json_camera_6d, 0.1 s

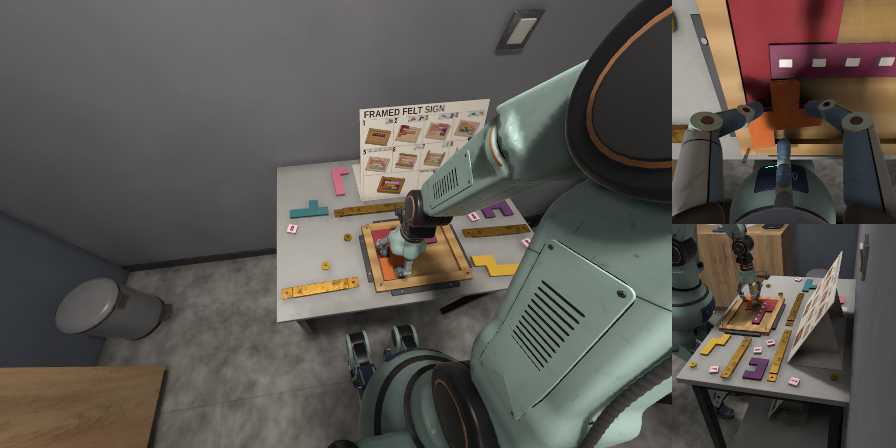R 178 99 657, -1 52 85, 92 34 -19, 54, tips 0 -35 146, 31 17 147, -31 17 147. Base. Camera 656, 0 -53 -85
{"arm": {"position": [0.178, 0.099, 0.657], "rotation": [0.392, -0.783, 0.483, 0.920, 0.342, -0.192], "gripper": 0.054, "thumb": [0.000, -0.035, 0.146], "index": [0.031, 0.017, 0.147], "middle": [-0.031, 0.017, 0.147]}, "base": [0.000, 0.000, 0.000]}

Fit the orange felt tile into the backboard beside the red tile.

{"arm": {"position": [0.178, 0.109, 0.647], "rotation": [0.392, -0.785, 0.480, 0.920, 0.335, -0.204], "gripper": 0.054, "thumb": [0.000, -0.036, 0.146], "index": [0.031, 0.017, 0.147], "middle": [-0.030, 0.017, 0.147]}, "base": [0.000, 0.000, 0.000]}
